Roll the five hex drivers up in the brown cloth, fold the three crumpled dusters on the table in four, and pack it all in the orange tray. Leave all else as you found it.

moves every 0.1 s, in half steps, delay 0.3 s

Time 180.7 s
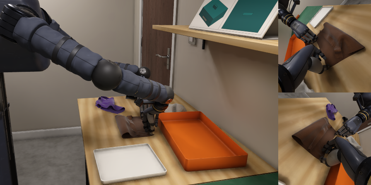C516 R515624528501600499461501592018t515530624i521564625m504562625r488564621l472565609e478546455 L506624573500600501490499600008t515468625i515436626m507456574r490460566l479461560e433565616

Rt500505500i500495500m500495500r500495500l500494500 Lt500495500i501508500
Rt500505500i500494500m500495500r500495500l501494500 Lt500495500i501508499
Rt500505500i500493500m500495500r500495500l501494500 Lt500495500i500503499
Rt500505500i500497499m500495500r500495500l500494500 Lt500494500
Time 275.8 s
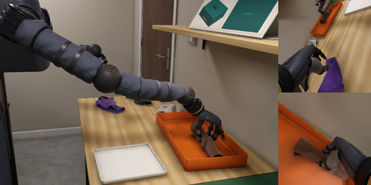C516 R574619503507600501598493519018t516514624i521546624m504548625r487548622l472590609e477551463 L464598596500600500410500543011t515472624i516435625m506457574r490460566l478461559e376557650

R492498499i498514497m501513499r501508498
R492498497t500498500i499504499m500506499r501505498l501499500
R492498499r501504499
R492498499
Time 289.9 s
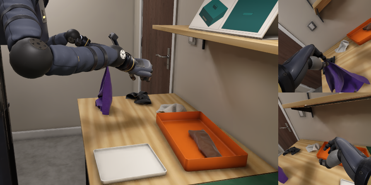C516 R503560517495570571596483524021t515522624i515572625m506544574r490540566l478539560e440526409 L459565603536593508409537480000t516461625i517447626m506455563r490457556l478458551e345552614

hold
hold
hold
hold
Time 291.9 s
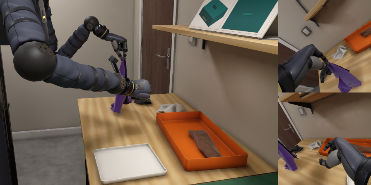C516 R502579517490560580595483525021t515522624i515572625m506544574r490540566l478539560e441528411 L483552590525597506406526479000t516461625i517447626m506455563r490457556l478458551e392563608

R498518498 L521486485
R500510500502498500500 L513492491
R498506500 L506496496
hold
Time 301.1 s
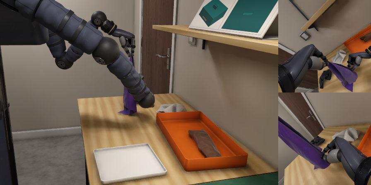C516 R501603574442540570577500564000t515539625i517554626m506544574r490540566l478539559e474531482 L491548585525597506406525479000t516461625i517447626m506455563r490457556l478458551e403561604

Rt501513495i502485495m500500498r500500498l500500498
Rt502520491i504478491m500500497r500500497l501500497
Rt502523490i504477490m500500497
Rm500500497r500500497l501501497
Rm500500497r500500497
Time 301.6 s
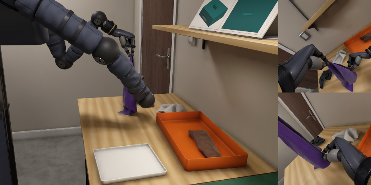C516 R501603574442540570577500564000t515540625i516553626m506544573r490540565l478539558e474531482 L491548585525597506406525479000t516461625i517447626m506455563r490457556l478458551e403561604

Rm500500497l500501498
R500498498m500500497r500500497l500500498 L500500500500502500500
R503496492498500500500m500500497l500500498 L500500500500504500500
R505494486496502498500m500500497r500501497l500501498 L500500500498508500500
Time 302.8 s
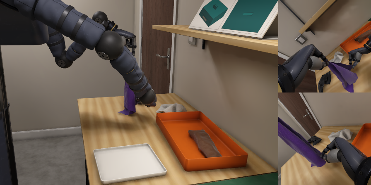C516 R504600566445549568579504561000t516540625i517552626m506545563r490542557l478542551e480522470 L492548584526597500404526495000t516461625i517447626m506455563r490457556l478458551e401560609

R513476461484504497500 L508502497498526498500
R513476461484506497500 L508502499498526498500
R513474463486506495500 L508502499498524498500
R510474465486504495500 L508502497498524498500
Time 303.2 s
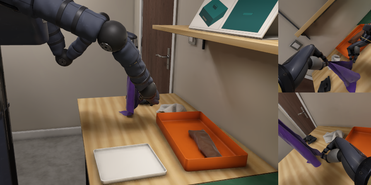C516 R507596557450557565582507557000t516540625i517552626m506545563r490543556l478542551e483513461 L494548583527596496405527512000t515460625i517447626m506455563r490457556l478458551e401558615

R510472465484504497500 L506502496498526500500
R510470465484504497500 L506502498500526500500
R510470469486506497500 L508502499500526498500
R510470469486506495500 L508504497498524498500
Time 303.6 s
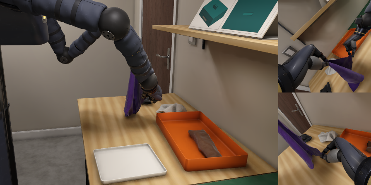C516 R510591549455566560584510552000t516540625i517552626m506545563r490543556l478542551e484503455 L496549582527596489409529530000t515460625i517447626m506455563r490457556l478458551e401556620

R510468471484504495500 L508502497498524498500
R508466470484504497500 L508502497498526498500
R508464472486504497500 L508502497498526498500
R508464474486506497500 L508502499498524500500
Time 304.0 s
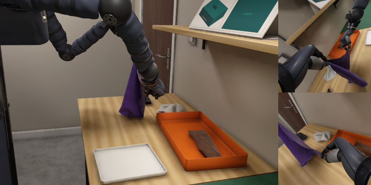C516 R512585542459574554587513547000t516540625i517552626m506545563r490543556l478542551e485491451 L498550582525595484416530546000t515460625i518447626m506455563r490457556l478458551e403553624

R508464476484506495500 L508502499500524500500
R508464476484504495500 L508502497500526498500
R507466480486504497500 L508502497498524498500
R505470484488504497500e494456504 L506502498498518500500
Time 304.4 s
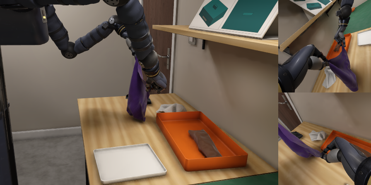C516 R515577536464580548589515542000t515540625i517552626m506545563r490543556l478542551e485478451 L499550581522595479427531560000t515460625i518447626m506455563r490457556l478458551e407550626

R503474488490504497500e492470493 L506502498500516500500
R503474486488504497500e492472495 L506500496500518498500
R505466484488504497500e490462497 L506502494500520498500
R503462484486504497500e490462499 L508502497498524498500
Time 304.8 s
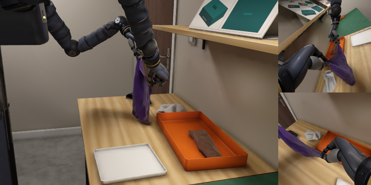C516 R516571532468585541591516538000t515540625i517552626m506545563r490543556l478542551e484469452 L501551580519595475437532571000t515460625i518447626m506455563r490457556l478458551e410548627

R503460486484506497500e488464495 L508502499498526500500
R503462490484506497500e489470491 L508502499500524500500
R505462490486504495500e489478489 L508502497500522498500t503476490
R503464492488504495500e491484487 L508502495498522498500
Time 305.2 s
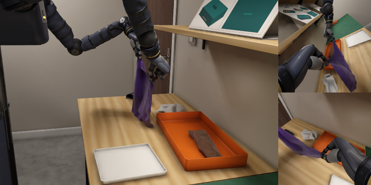C516 R517564528471590534593517533000t515540625i517552626m506545563r490543556l478542551e482461451 L502551579516594471451533580000t515460625i518447626m506455563r490457556l478458551e416545626

R501470492490504497500e493488489 L506500496498518500500
R502474494490504497500e494488496 L504500498500516500500
R502480496492502499500e494494494 L504502498500512500500
R500484500494502500500e497500492 L504502498500508500500
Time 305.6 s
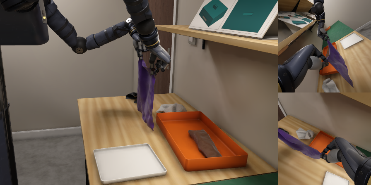C516 R518556526475593526595517528000t516540625i517552626m506545563r490543556l478542551e480457448 L504551578512594468465534587000t514460625i518447626m506455563r490457556l478458551e421543625

R500490498e499504490 L502500500500506500500
R500494498e501506492
Re500504496
hold
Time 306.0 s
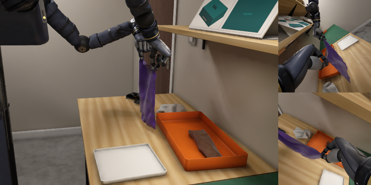C516 R519552525477595521595518525000t516540625i517552626m506545563r490543556l478542551e479457447 L505552578509594467472534590000t514460625i518447626m506455563r490457556l478458551e424541624

L500500500
hold
hold
R500500500
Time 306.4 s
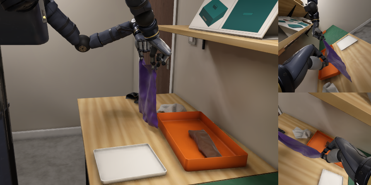C516 R519552524477595521595518525000t516540625i517552626m506545563r490543556l478542551e479457446 L505551578509594467473534590000t514460625i518447626m506455563r490457556l478458551e424541624

hold
hold
hold
hold
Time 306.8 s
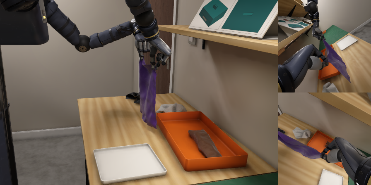C516 R519552524477595521595518525000t516540625i517552626m506545563r490543556l478542551e479457446 L505552578509594467473534590000t514460625i518447626m506455563r490457556l478458551e424541624

hold
hold
hold
hold
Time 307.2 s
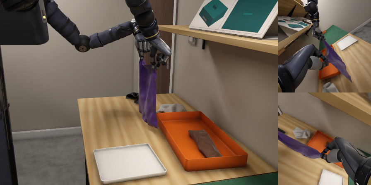C516 R519552525477595521595518525000t516540625i517552626m506545563r490543556l478542551e479457446 L505552578509594467473534590000t514460625i518447626m506455563r490457556l478458551e424541624

hold
hold
hold
hold
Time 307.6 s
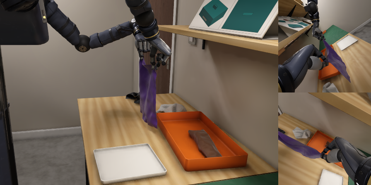C516 R519552525477595521595518525000t516540625i517552626m506545563r490543556l478542551e479457446 L505552578509594467473534590000t514460625i518447626m506455563r490457556l478458551e424541624

hold
R500500500e500508496 L500502500
R500502500e502514494
R502506500e503518490 L502504500
R504508498e503520488 L502508500
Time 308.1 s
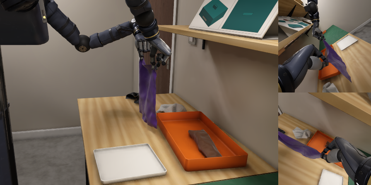C516 R519552525477595521595518525000t516540625i517552626m506545563r490543556l478542551e479458446 L505552578509594467473534590000t514460625i518447626m506455563r490457556l478458551e424541624

R502512498e505522492 L502512502
R502512500e504522494 L502514502
R504516500e504524494 L504516502
R506520500e504526494 L504520502
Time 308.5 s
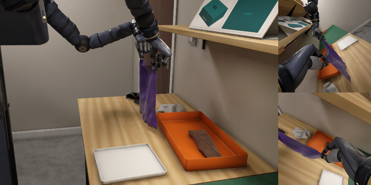C516 R519553524477595521595518525000t516540625i517552626m506545563r490543556l478542551e480462444 L505553578509594467473534590000t514460625i518447626m506455563r490457556l478458551e424542624

R504522498e504526494 L504522502
R502522498e504524496 L502524502
R498522498e503526492 L496522502
R492522497e501530488 L490520499
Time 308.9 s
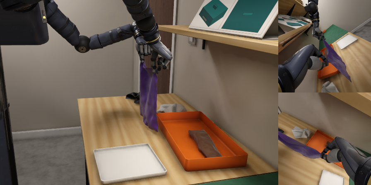C516 R520557525477595521595518525000t516540625i517552626m506545563r490543556l478542551e481467443 L506557579509594467473534590000t514460625i518447626m506455563r490457556l478458551e424542623

R484518497e499522488 L484516497
R478514494e497520486 L480514495
R476512494e495522482 L476512494
R474514494e495522484 L474514494
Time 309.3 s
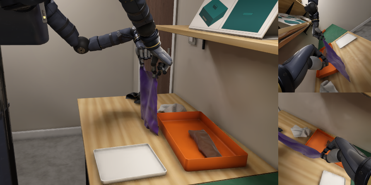C516 R519562524477595521595518525000t516540625i517552626m506545563r490543556l478542551e481473441 L505561579509594467473534590000t514460625i518447626m506455563r490457556l478458551e421544623

R474514494e495516486 L474514494
R476514494 L474514494
R476514494 L476514494
R474516494 L476516494500502500500
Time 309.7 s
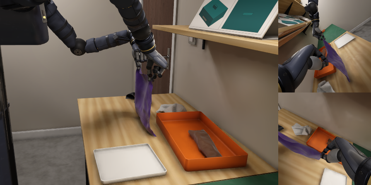C516 R514565523477595521595518525000t516540625i517552626m506545563r490543556l478542551e480477438 L500565578509594467473534590000t514460625i518447626m506455563r490457556l478458551e416547624

R476514492 L476514494
R476516492 L474514494
R476516494 L474516494
R474516494 L476516494
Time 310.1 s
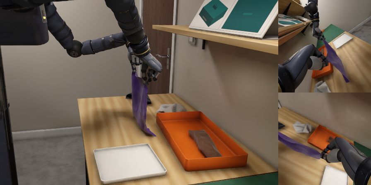C516 R509568521477595521595518525000t516540625i517552626m506545563r490543556l478542551e480480435 L495568576509594467473534590000t514460625i518447626m506455563r490457556l478458551e411549624

R476516494 L478516494
R476516494 L478516494
R478516494 L476518494
R478518496 L478518494
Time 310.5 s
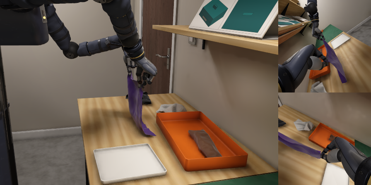C516 R504571520477595521595518525000t516540625i517552626m506545563r490543556l478542551e479483433 L490571575509594467473534590000t514460625i518447626m506455563r490457556l478458551e406551624

R480520497e498512496 L478520496
R480520495e498512498 L480520497
R478522494e498514498 L480520497
R478520494 L480520495
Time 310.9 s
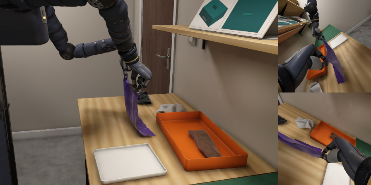C516 R499575519477595521595518525000t516540625i517552626m506545563r490543556l478542551e478486432 L485575574509594467473534590000t514460625i518447626m506455563r490457556l478458551e401553624

R480520495 L480520495
R480520495 L478520494
R480520495 L478520494
R480520497 L480520497
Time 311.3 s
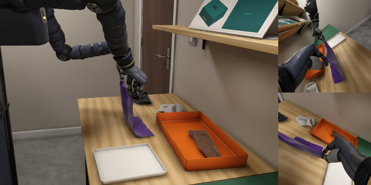C516 R495579518477595521595518525000t516540625i517552626m506545563r490543556l478542551e477489431 L481579573509594467473534590000t514460625i518447626m506455563r490457556l478458551e396555624

R480522497 L482520497
R480522495 L482522495
R482522495 L482522495
R484520495 L482522495
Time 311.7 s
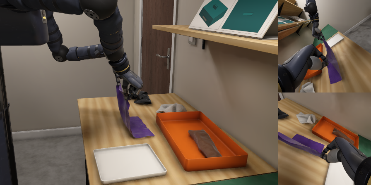C516 R491584517477595521595518525000t516540625i517552626m506545563r490543556l478542551e477493430 L476584572509594467473534590000t514460625i518447626m506455563r490457556l478458551e392556624

R486520497 L486520497
R488518497e500510504 L488518497
R490514497 L488514497
R490512497 L490512497
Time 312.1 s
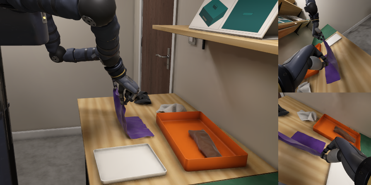C516 R487588516477595521595518525000t516540625i517552626m506545563r490543556l478542551e476497430 L473588571509594467473534590000t514460625i518447626m506455563r490457556l478458551e388557623

R492510497 L492510499
R494508500 L494508500
R496506500 L496504500
L498502500
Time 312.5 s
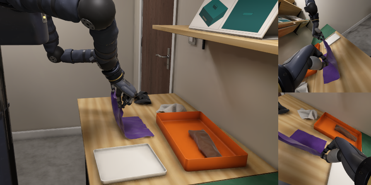C516 R485592515477595521595518525000t516540625i517552626m506545563r490543556l478542551e475499430 L471591570509594467473534590000t514460625i518447626m506455563r490457556l478458551e386557623

hold
hold
hold
hold
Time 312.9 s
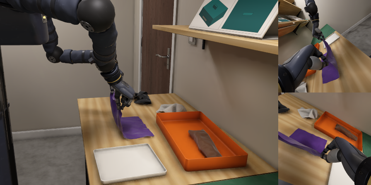C516 R484592515477595521595518525000t516540625i517552626m506545563r490543556l478542551e475500430 L470592570509594467473534590000t514460625i518447626m506455563r490457556l478458551e385557622

L500500500
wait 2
R504502500 L502502500
R508502501 L506502500
R510504503498500500500 L510504501
R516504503 L512504501502502500500
R520506505498500502500 L514506501502504500500
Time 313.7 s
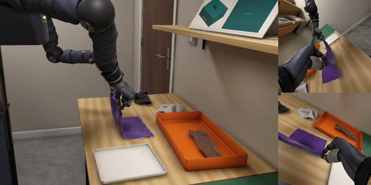C516 R485593515477595521595518525000t516540625i517552626m506545563r490543556l478542551e475500430 L471593570509594467473534590000t514460625i518447626m506455563r490457556l478458551e386557622

R522506506 L518506503502504500500
R524508506500500502500 L520508503
R526510504498500502500 L520510503502504500500
R526512506498500504500e514490523 L522510504
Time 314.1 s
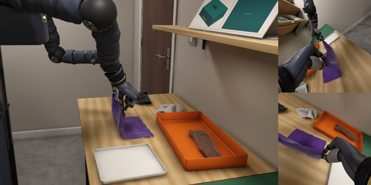C516 R489594516476595520595519525000t516540625i517552626m506545563r490543556l478542551e477499433 L474594571508594468475533591000t514460625i518447626m506455563r490457556l478458551e390557622

R526514506 L522512504502502500500
R526514506 L522516506502502500500
R524516504498500502500 L522518506502504500500
R524516504e505510514 L522516504
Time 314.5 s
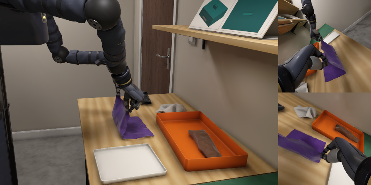C516 R495597517474595519595521524000t516540625i517552626m506545563r490543556l478542551e479498437 L478596571507595469477532592000t514460625i518447626m506455563r490457556l478458551e395557621

R524516504e499520508 L522516504502502500500
R522518504500500502500e499518508 L522518504502502500500
R522518506 L522518504502502500500
R524518506498500502500 L520518503502504500500
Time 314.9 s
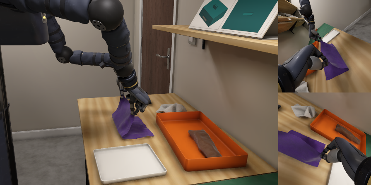C516 R500600518473595518594522524000t516540625i517552626m506545563r490543556l478542551e480501439 L483600573506595470479531593000t514460625i518447626m506455563r490457556l478458551e401556619

R522520506 L522518506
R522520504498500502500 L522520506502502500500
R518522503 L520522503502502500500
R520522503 L518522501502502500500
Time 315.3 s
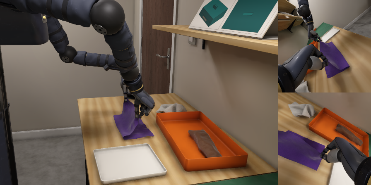C516 R505604519471594517594524524000t516540625i517552626m506545563r490543556l478542551e481502444 L487604574506595471481530594000t514460625i518447626m506455563r490457556l478458551e407555617

R518522503498498502500e503516518 L518522503502502500500
R520520503e499520514 L518522503502504500500
R518522505500500502500 L518522503
R518524503 L518522503502502498500
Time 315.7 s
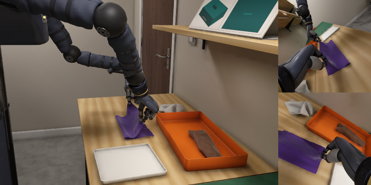C516 R509609520470594516593526524000t516540625i517552626m506545563r490543556l478542551e482505448 L492609574505596472482529594000t514460625i518447626m506455563r490457556l478458551e412554614

R518524503498500502500 L516522503502502498500
R516522503 L516522503502504500500
R516522505498500502500 L514524501
R514526503498500502500e499520520 L514524501502504500500
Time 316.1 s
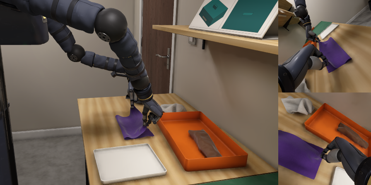C516 R513614521468594515593528524000t516540625i517552626m506545563r490543556l478542551e482508452 L495614575505596473485528595000t514460625i518447626m506455563r490457556l478458551e418552611

R512522503498500502500e495524514 L510522501502504500500
R508518501498500502500e495522510 L508518503502504500500
R508514501 L506514500
R504514500500500502500 L504512500502502500500
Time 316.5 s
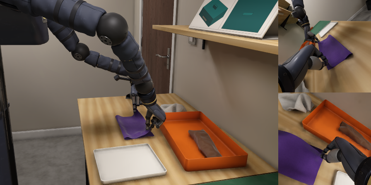C516 R515619522467593514592529524000t516540625i517552626m506545563r490543556l478542551e482512456 L498619576503596473487527595000t512457624i518448626m506455563r490457556l478458551e425550608

R504508502 L504508502
R502504500
R500502500498500500500 L500502500
hold
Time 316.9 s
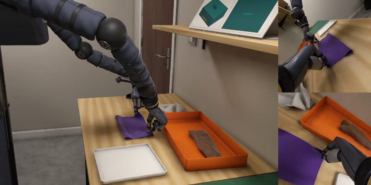C516 R517622522465593513592531524000t516540625i517552626m506545563r490543556l478542551e482515458 L499622576503597474489526596000t511456624i518448626m506455563r490457556l478458551e429548606

hold
hold
R502498500t501520492i503481492r500500501 Lt505484493i502519492m500500501r500500501
Rt501508496i501493496m500499505r500499504l500499501 L500500502t504496498i500506497m500501505r500501502l500500502
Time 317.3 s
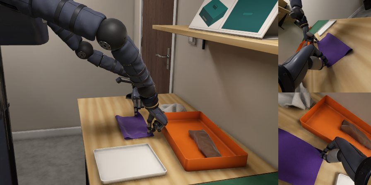C516 R517622522466593512592531524000t516540625i517552626m506545563r490543556l478542551e482515459 L499622576503597474489526596000t511456624i518448626m506455563r490457556l478458551e429548606

R504498500t500494499i499507499m500500506r500498509l500499504 L502498502t504509500i499491500m500501509r500501505l501503505
Rt499489500i498512500m500498508r500499506l501498505 L502498504t504514501i497487500m500499508r500502505l501503507
R504498500t499488500i498512500m500498505 L500498504t505515501i497486499m500500506r500501504
Rt500492500i499508500m500499504r500500502l500500502 L500498504t501509501i498492500l500500504
R502498500t500498500i499502500l500500502 L500498504t500502500i500498500r500500502l500500502
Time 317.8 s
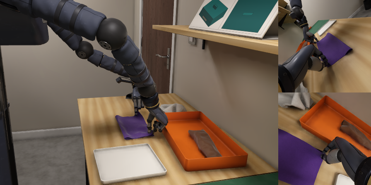C516 R517622522466593512592531524000t515536624i516557625m506544569r490541563l478540554e482515459 L500622576503597474489526596000t514463624i517442625m506456571r490458560l479461556e430547606

R502500500m500501502 Lm500500501r500500502
Rr500499501l500500502 Li500501500r500500502
Rr500499501 Lr500500502
R500500500i500499500
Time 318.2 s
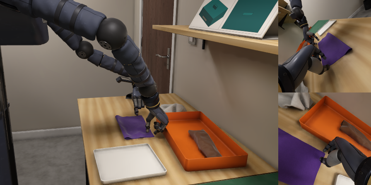C516 R518622522466593512592531524010t515529624i515565625m506543573r490541565l478540557e482515459 L499621577503597474489526596010t515471624i515435625m506456574r490459563l478461559e429547606

Lr500501501
Rl501499501 Lr500501501
R504498500 L502498504
R508496499 L501498510
R516494497 L503494518
R520490495 L502492524
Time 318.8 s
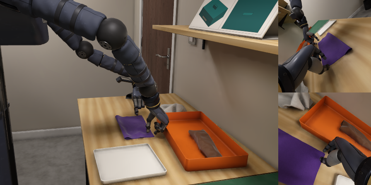C516 R518622522466593512592531524009t515529624i515564626m507543574r490540566l479539559e482515459 L500621577503597474489526596010t515471624i515435625m506456574r490460566l478461560e430547606

R516484495500496496500 L500484522502494500500
R506476494501490492500 L495478518504490502500
R498472496499488492500m499501501 L491472513504488500500
R496470496499488492500 L491470511502486500500
